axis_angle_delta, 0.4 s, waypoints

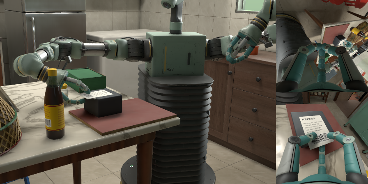R 426 -471 95, 10 88 -47, 95 -22 -21, 34, tips 0 -25 147, 22 12 146, -22 13 147. L 465 96 231, 0 -60 -80, 87 -40 30, 0, tips 0 7 146, 7 -4 147, -7 -5 147. Base. Camera 1652 -496 453, -94 18 -27, 18 98 2

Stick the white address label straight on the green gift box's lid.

right position: 0.0 0.0 0.0; rotation: -0.84 -0.53 0.12 0.3; gripper: 2.4; thumb: 0.0 0.6 -0.1; index: -0.4 -0.2 0.0; middle: 0.3 -0.2 0.0
left position: 0.0 0.0 0.0; rotation: -0.03 -0.24 -0.97 0.3; thumb: 0.0 -0.3 -0.2; index: -0.5 0.2 -0.2; middle: 0.5 0.3 -0.2
base: 0.0 0.0 0.1
